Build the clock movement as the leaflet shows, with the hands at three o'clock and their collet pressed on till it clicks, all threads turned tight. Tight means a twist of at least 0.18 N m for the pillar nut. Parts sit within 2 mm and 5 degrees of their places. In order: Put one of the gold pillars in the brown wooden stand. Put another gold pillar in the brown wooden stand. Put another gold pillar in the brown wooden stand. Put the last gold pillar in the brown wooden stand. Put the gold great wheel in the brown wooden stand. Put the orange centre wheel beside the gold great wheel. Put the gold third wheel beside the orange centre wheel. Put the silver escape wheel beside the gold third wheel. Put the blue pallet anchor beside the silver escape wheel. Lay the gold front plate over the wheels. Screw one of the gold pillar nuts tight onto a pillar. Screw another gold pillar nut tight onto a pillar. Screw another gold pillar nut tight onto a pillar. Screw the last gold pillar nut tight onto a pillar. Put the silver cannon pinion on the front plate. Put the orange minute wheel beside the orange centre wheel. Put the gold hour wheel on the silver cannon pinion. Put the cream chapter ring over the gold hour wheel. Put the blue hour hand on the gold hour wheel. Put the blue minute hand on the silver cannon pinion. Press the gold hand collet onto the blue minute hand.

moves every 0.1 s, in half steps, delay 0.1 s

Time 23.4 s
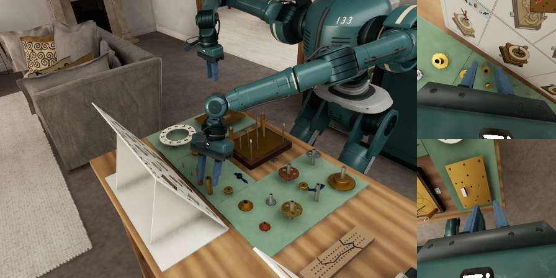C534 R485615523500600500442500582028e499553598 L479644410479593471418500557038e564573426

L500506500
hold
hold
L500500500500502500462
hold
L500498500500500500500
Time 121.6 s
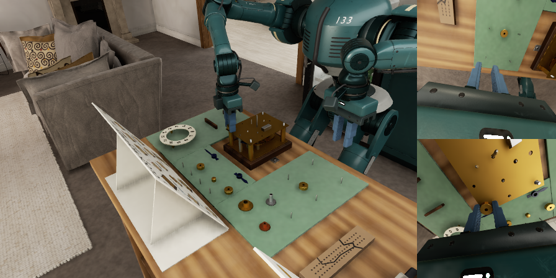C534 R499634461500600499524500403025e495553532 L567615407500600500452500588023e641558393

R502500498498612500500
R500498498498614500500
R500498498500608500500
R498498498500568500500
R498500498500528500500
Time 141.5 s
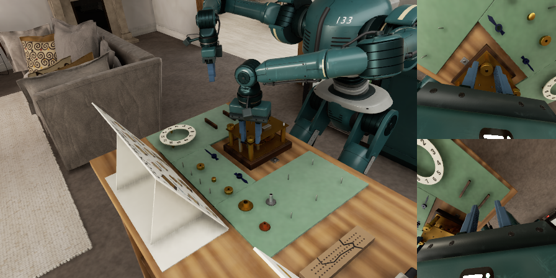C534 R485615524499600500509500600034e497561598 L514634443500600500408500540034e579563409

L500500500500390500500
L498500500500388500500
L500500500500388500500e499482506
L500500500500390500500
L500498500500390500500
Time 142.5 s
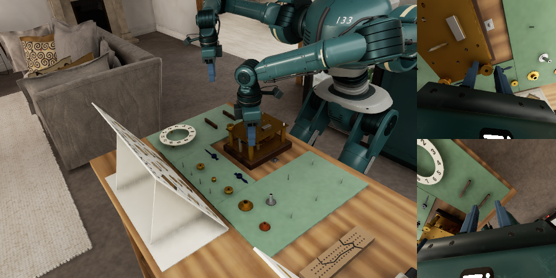C534 R485615524499600500509500600034e497561598 L514634443500600500503500400034e579556412

L500500500500388500500
L500500502500390500500
L500500502500390500500e498476514
L500500500500390500500
L500498500500388500500
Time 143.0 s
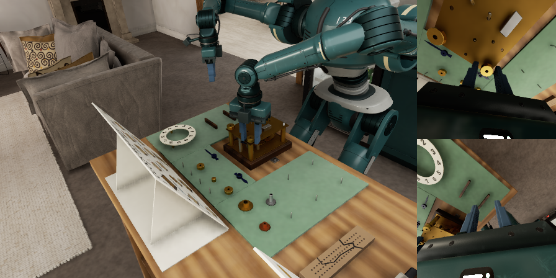C534 R485615524499600501509500600034e497561598 L514634443500600500586500449034e578551415

L500500500500388500500
L500500500500396500500
L500500500500434500500
L500498500500474500500
L500500500
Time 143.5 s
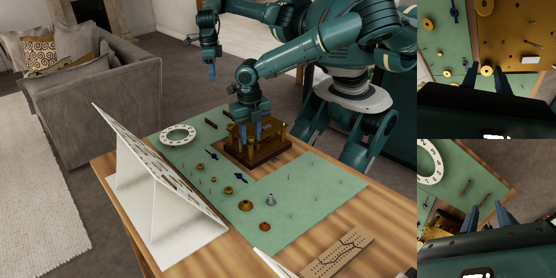C534 R485615524499600500509500600034e497561598 L514634443500600500593500536034e577546418

hold
L500500500500502500466
hold
hold
hold
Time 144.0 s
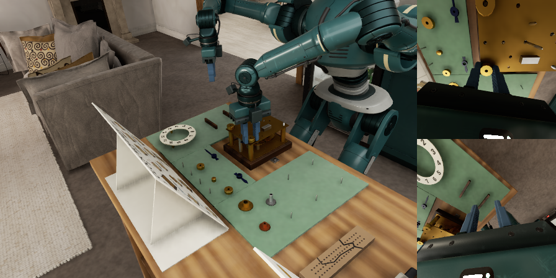C534 R485615524499600500509500600034e497561598 L514634443500600500593500536025e577546418

L500500500500506500500
L500500500500544500500
L500502500500586500500
L500502500500610500500
L500502500500612500500
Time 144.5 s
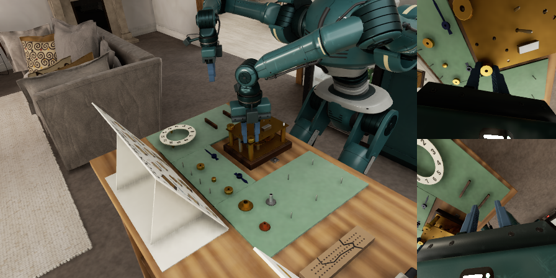C534 R485615524499600500509500600034e497561598 L514634443500600500600500496024e577548417

L500502500500612500500e504518488
L498502500500612500500
L498502500500612500500
L498502500500610500500
L498502500500612500500
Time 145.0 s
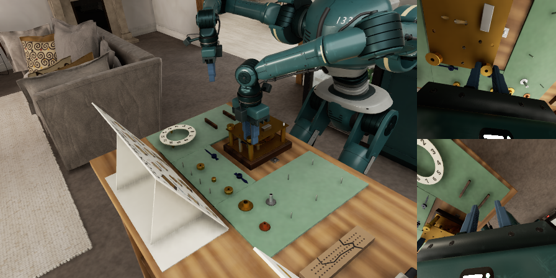C534 R485615524499600500509500600034e497561598 L514634443500600500549500413024e578553413

L498502500500614500500
L498502500500612500500e501512494
L498502500500612500500
L498502500500612500500
L498502500500612500500
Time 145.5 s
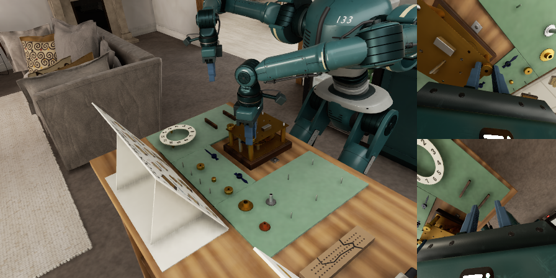C534 R485615524499600500509500600034e497561598 L514634442500600500452500412024e579558411

L498502500500614500500
L498502500500610500500
L498502502500612500500e500510498
L500502502500612500500
L500502502500614500500
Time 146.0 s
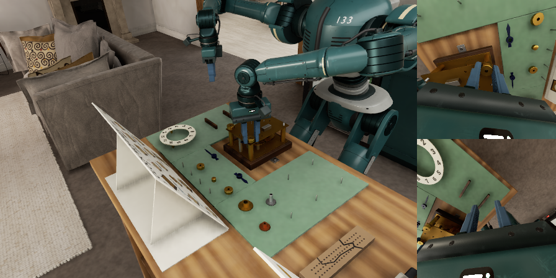C534 R485615524499600500509500600034e497561598 L514634442500600500400500495024e579562410

L500502500500612500500
L500502500500612500500
L500502500500612500500e500508498
L500502500500612500500
L500502500500612500500
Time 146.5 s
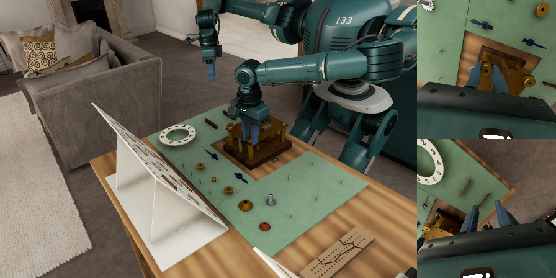C534 R485615524499600500509500600034e497561598 L513634443500600500443500582024e579565409

L500502500500612500500
L502502500500602500500
L502502500500566500500
L502502500500528500500
hold
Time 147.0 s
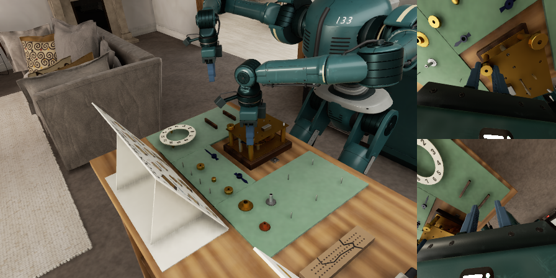C534 R485615524499600500509500600034e497561598 L513634443500600500518500598024e580567408

hold
L502502498500498500510
hold
L500502500
L498500500500500500500
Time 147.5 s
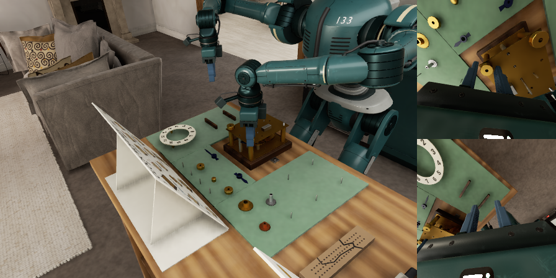C534 R485615524499600500509500600034e497561598 L514634443500600500521500598034e580567408

L500500500500492500500e500490502
L500500500500456500500
L500500500500416500500
L500500500500394500500
L500500500500388500500
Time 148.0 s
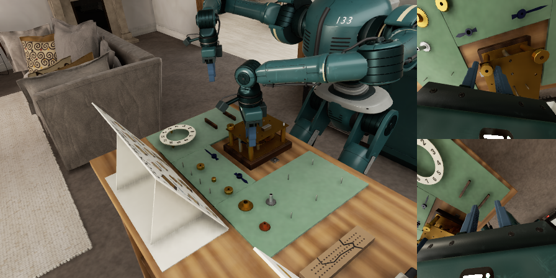C534 R485615524499600500509500600034e497561598 L514634442500600500480500598034e580566408

L500498502500388500500
L500500500500388500500e499484504
L500500500500390500500
L500500500500388500500
L500500500500390500500
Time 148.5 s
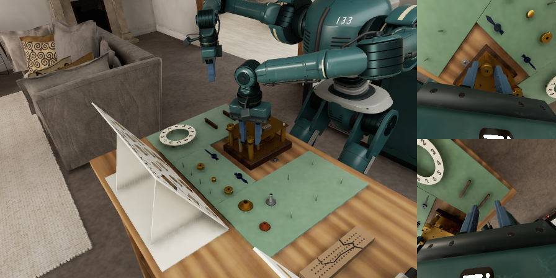C534 R485615524499600500509500600034e497561598 L514634443500600500410500544034e579563409

L498500500500390502500
L498498500500388502500
L500498500502388500500e497484506
L502500500502388500500
L500500500500388500500
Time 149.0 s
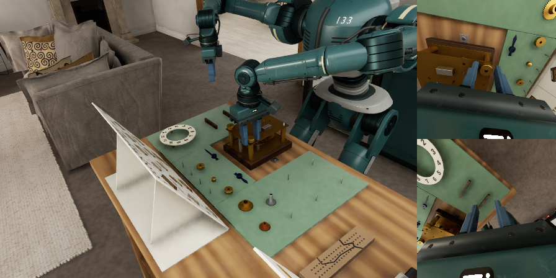C534 R485615524499600500509500600034e497561598 L514634442500600500420500440034e579560410

L500500500500388500500
L500500500500388500500
L500500502500388500500e497480510
L500500502500390500500
L500500500500388500500
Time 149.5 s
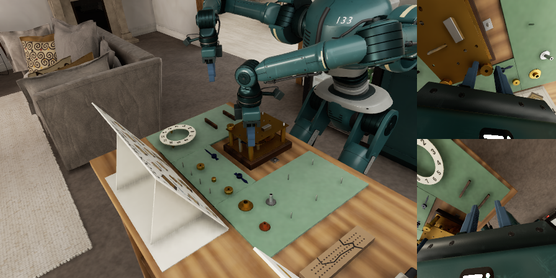C534 R485615524499600500509500600034e497561598 L514634443500600500508500400034e579557412

L500500498500390500500
L500500500500390500500e496480512
L500500502500388500500
L500500502500390500500
L500500500502390500500
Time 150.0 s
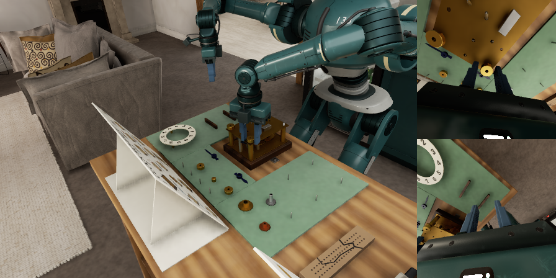C534 R485615524499600500509500600034e497561598 L514634443500600500584500445034e578552414

L500498500502390500500e496476516
L500500500500398500500
L500500500500432500500
hold
L500500500500496500500
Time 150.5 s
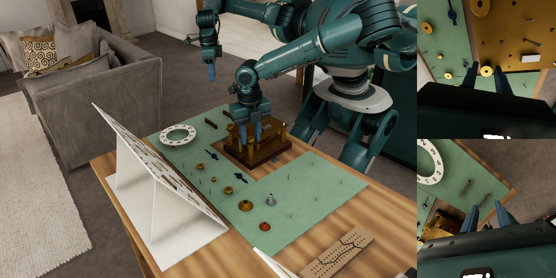C534 R485615524499600500509500600034e497561598 L514634443500600500595500531034e577547418

hold
hold
L500500500500500500466
hold
hold
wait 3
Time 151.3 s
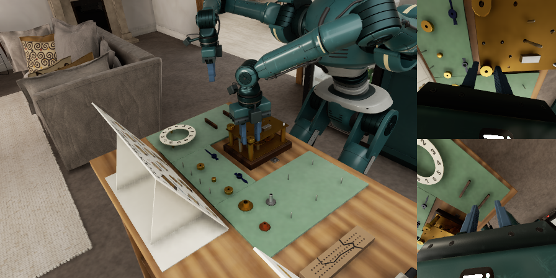C534 R485615524499600500509500600034e497561598 L514634443500600500595500532034e577547418

hold
hold
L500500500500508500500
L500500498500546500500
L500500498500586500500
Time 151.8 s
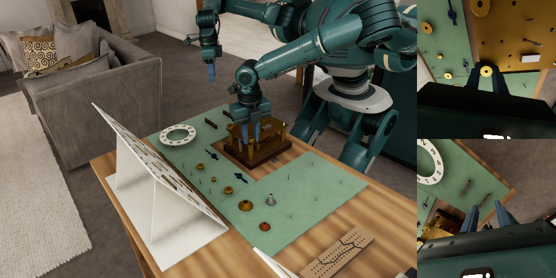C534 R485615524499600500509500600034e497561598 L514634443500600500597500526024e577547418

L500500498500604500500
L500500498500608500500
L498500498498612500500
L498500498498612500500
L498500498500612500500
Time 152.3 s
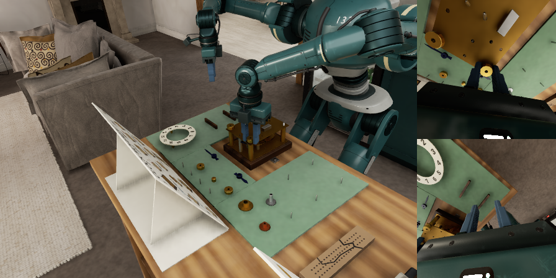C534 R485615524499600500509500600034e497561598 L514634443500600500577500436024e578552414

L498500498500612500500e503514492
L498500500500612500500
L498500500500610500500
L498500500500612502500
L498500500500610502500
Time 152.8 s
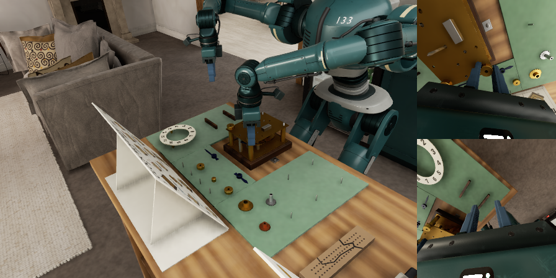C534 R485615524499600500509500600034e497561598 L514634443501600500497500400024e579557412

L498500500500612500500
L498500502500612500500e498512498
L498500502500612500500
L498500502500612500500
L498500502500610500500
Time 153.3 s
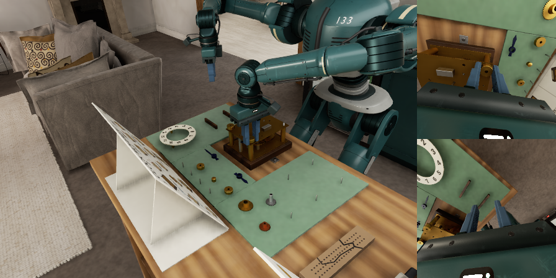C534 R485615524499600500509500600034e497561598 L514634442500600500409500459024e579561410

L500500502500610500500e500508498
L500500502500612500500
L500500502500612500500
L500502502500612500500
L500502502500612500500
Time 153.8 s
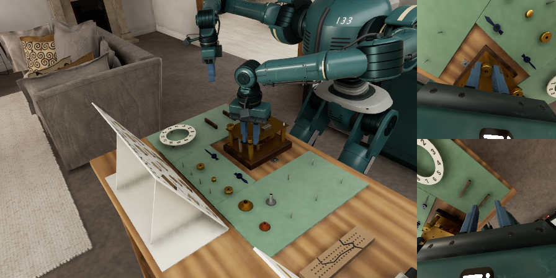C534 R485615524499600500509500600034e497561598 L513634442500600500411500546024e579564409

L502502502500614500500e500506498
L502502500500612500500
L502502500500610500500
L502502500500604500500
L502502500500568498500
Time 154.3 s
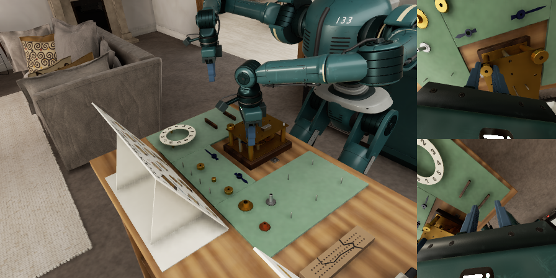C534 R485615524499600500509500600034e497561598 L513634443500600500500500600024e580566408

L502502498500526498500
L502502498500506500500
hold
hold
L502502498500502500510
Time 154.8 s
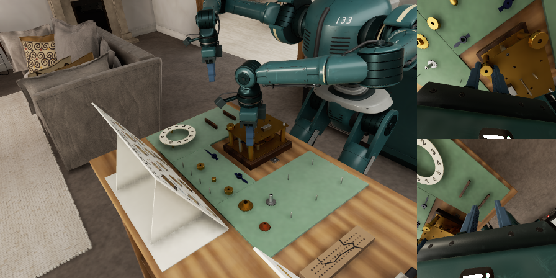C534 R485615524499600500509500600034e497561598 L513634443500600500520500598024e580567408

hold
hold
hold
L500500500500492500500
L500500500500460500500
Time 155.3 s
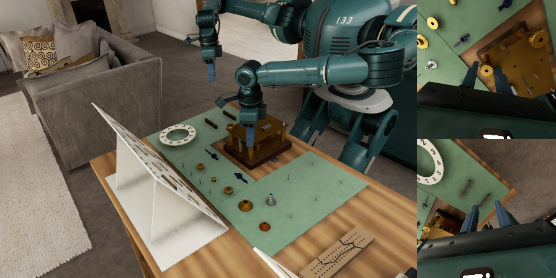C534 R485615524499600500509500600034e497561598 L514634443500600500521500598034e580567408

L498500500500426500500e498490504
L498500500500408500500
L498500502500404500500
L500500500500404500500
L500500500500404500500
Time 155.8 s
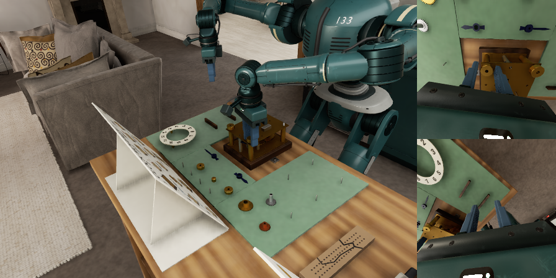C534 R485615524499600500509500600034e497561598 L514634443500600500460500592034e580566408

L500500500500404500500e498488504
L500500502500404500500
L500500500500406500500
L500500500502404500500
L500500502502404500500e499488504
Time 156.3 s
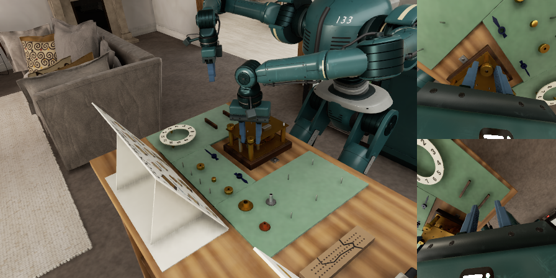C534 R485615524499600500509500600034e497561598 L514634442500600500404500529034e579563409

L500500500500410500500
L500500500500442500500
hold
hold
hold
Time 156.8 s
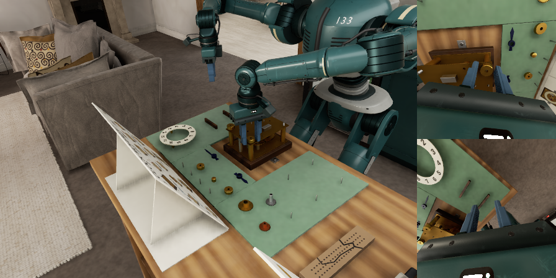C534 R485615524499600500509500600034e497561598 L514634443500600500405500469034e579562410

L500500500500500500466
hold
hold
hold
L500500500500508500500
L500500500498540500500
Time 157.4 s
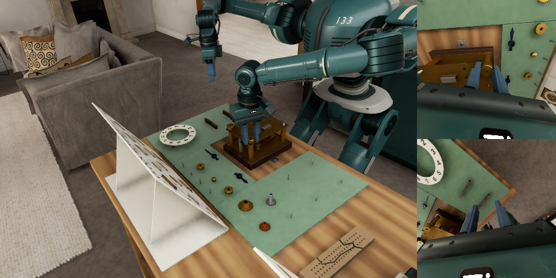C534 R485615524499600500509500600034e497561598 L514634443500600500405500469024e579562409

L500500500498578500500
L500500500500598500500
L500500500500600500500
L500500500500600500500e500506498
L500500500500600500500
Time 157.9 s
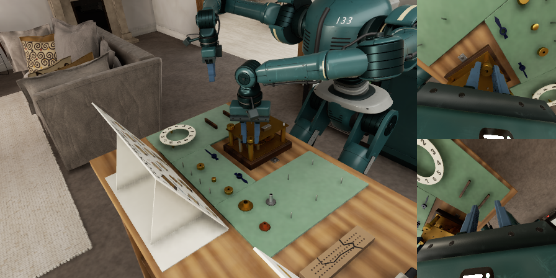C534 R485615524499600500509500600034e497561598 L514634442500600500405500531025e580564409

L500502500500600500500
L500502500500594500500
L500500500500560500500
hold
L500500500500506500500
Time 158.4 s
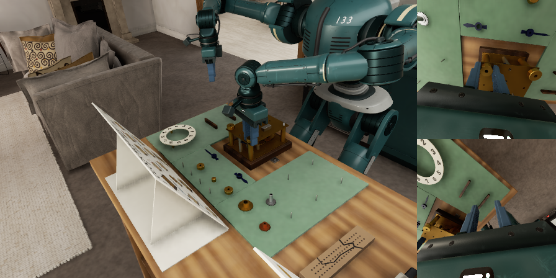C534 R485615524499600500509500600034e497561598 L513634443500600500455500589025e580566408

hold
hold
L500500500500500500520
hold
hold
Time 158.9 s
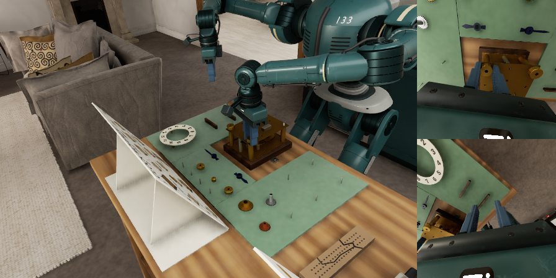C534 R485615524499600500509500600034e497561598 L513634443500600500457500590028e580566408

hold
L500498500
L500482500
L499466496498498500500
L484464470496488501500
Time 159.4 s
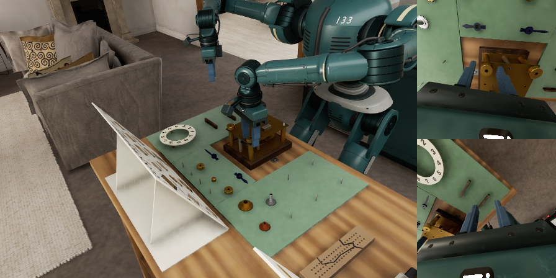C534 R485615524499600500509500600034e497561598 L514634443500600500457500590045e580565408

L465478443496476503500
L453500425493470505500
L450520421493470507500e487510510
L452534421493470509500
L454544421493468509500
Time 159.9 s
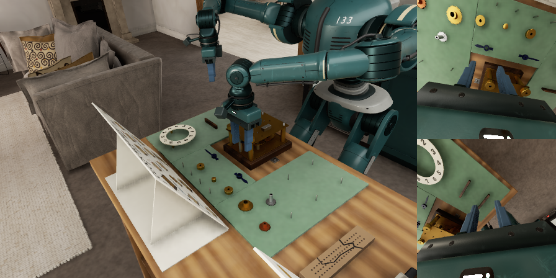C534 R485615524499600500509500600034e497561598 L505630429497600495440502580045e578565410

L459554430493468507500
L464562439493470507500
L475560460495476507500
L487550478495482507500
L495530491
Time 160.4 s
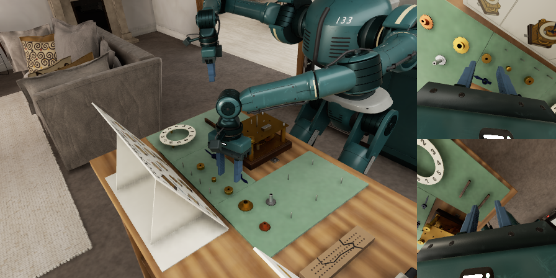C534 R485615524499600500509500600034e497561598 L494643412492599489421501561045e572574414

L498512498
hold
hold
L500512500500498500500
L500524500
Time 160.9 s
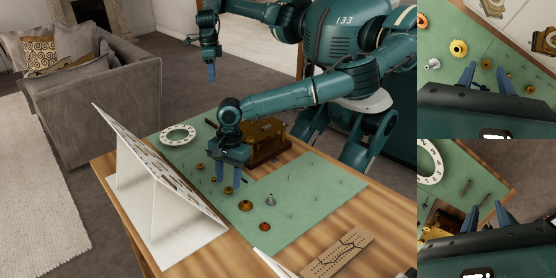C534 R485615524499600500509500600034e497561598 L494647411491599487418500558045e572576415

L500530500
L500526500
L500520500
L500516500
hold
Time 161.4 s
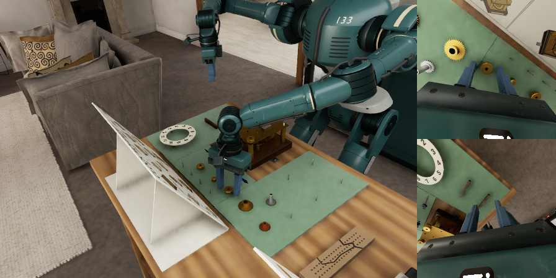C534 R485615524499600500509500600034e497561598 L494653411491599487418500557045e571579415

hold
hold
L500500500500500500460
L500500500500500500460
L500500500500500500460
hold
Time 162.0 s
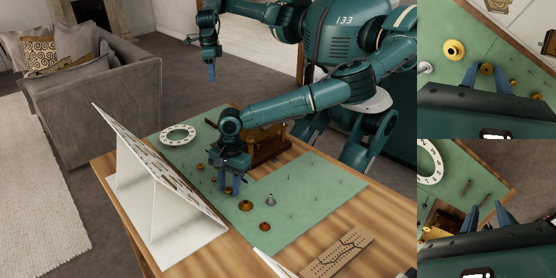C534 R485615524499600500509500600034e497561598 L494654411491599487418500557036e571580416

hold
hold
L500498500
L500486500
L500470502500496500500
L507444507504474501500
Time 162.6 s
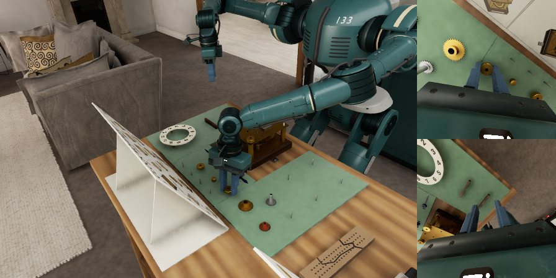C534 R485615524499600500509500600034e497561598 L494654411491599487418500557025e571579415

L516424518508450501500
L528422530508436499500
L539430541506434499500
L548442553506434499500e526448483
L553452557506434499500
